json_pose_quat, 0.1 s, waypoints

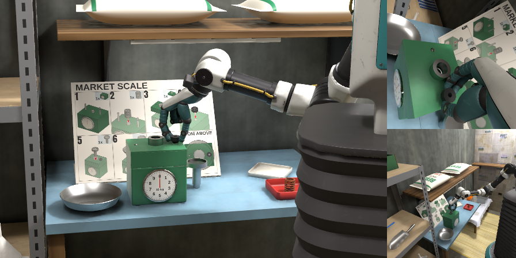R 519 -425 167, -1 0 -100, 97 -24 -1, 18, tips 14 30 124, 24 63 125, 6 62 125, -10 40 63, -21 39 57. Base. Camera 62 1148 620, 24 -94 -26, -97 -25 1
{"arm": {"position": [0.519, -0.425, 0.167], "rotation": [0.004, -0.786, -0.618, 0.003], "gripper": 0.018, "thumb": [0.014, 0.030, 0.124], "index": [0.024, 0.063, 0.125], "middle": [0.006, 0.062, 0.125], "ring": [-0.010, 0.040, 0.063], "little": [-0.021, 0.039, 0.057]}, "base": [0.000, 0.000, 0.000]}

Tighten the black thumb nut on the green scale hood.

{"arm": {"position": [0.520, -0.425, 0.167], "rotation": [0.003, -0.863, -0.505, 0.003], "gripper": 0.004, "thumb": [0.018, 0.057, 0.114], "index": [0.022, 0.052, 0.121], "middle": [0.006, 0.051, 0.120], "ring": [-0.010, 0.040, 0.061], "little": [-0.020, 0.039, 0.056]}}
